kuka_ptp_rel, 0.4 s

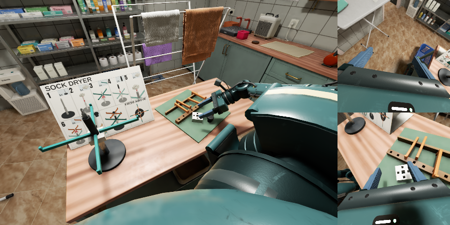R joints 106 110 -131 91 -38 49 -90, 342 -515 94, 58 50 -65, 65 -76 0, 72. L joints 59 121 -54 138 -108 44 47, 375 445 328, 76 14 -63, 18 -98 0, 110. Torso joints 472. Base. Head -43 44. Camera 89 -57 554, 53 -50 -69, -69 -73 0

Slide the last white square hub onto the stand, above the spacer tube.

R: PTP_REL {A1 0.56, A2 -2.81, A3 -6.05, A4 -8.11, A5 9.04, A6 -0.04, A7 -8.46}
L: PTP_REL {A1 0.02, A2 0.06, A3 -0.06, A4 0.04, A5 -0.03, A6 -0.06, A7 0.01}
